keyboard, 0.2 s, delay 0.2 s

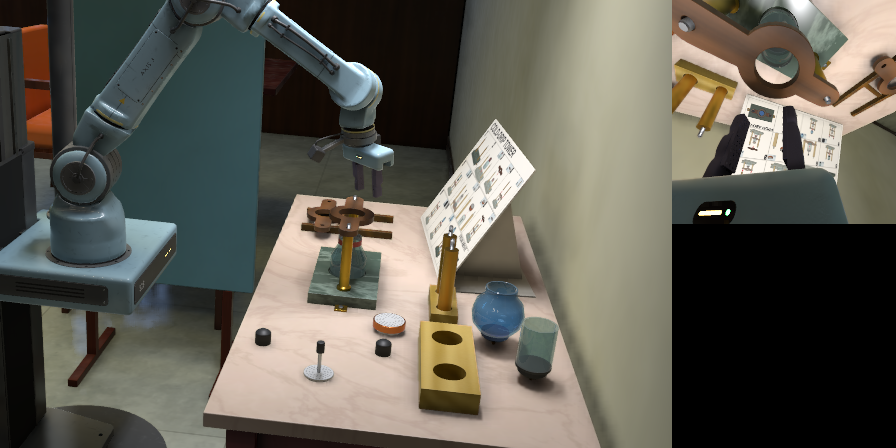R 87 500 1591, 14 99 10, -64 1 77, 41. Camera 702, 3 35 94, 100 -7 0

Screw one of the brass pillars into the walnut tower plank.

> d36 r4 s21 k2 q6 j2 z5
